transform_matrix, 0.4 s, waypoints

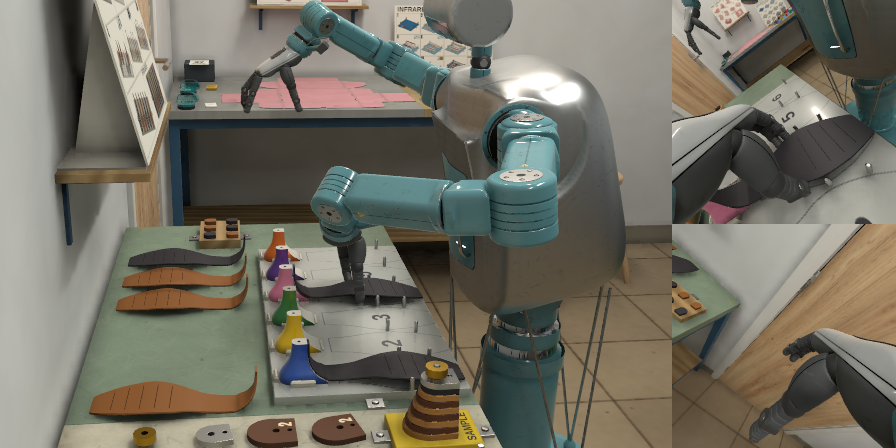R 503 -378 210, 0 0 -100, 100 0 0, 96, tips 15 -12 123, 24 105 124, 6 106 125. L 396 256 34, -16 -2 -99, -2 100 -1, 61, tips 15 -6 124, 24 -84 125, 7 -81 125. Base. Camera 600 1602 602, -12 -94 -32, -99 12 2
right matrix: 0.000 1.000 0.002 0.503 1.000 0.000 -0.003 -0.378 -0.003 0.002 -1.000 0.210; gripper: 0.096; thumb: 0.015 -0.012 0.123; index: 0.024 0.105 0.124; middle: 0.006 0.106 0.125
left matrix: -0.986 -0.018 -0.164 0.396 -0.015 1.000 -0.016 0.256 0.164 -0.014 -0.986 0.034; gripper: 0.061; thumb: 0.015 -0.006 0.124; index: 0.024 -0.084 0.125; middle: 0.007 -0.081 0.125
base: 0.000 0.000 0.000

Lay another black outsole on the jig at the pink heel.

right matrix: 0.000 1.000 0.002 0.502 1.000 0.000 -0.003 -0.378 -0.003 0.002 -1.000 0.210
left matrix: -0.986 -0.018 -0.163 0.396 -0.015 1.000 -0.016 0.256 0.163 -0.013 -0.986 0.036; gripper: 0.049; thumb: 0.016 -0.013 0.124; index: 0.023 -0.080 0.125; middle: 0.006 -0.078 0.125
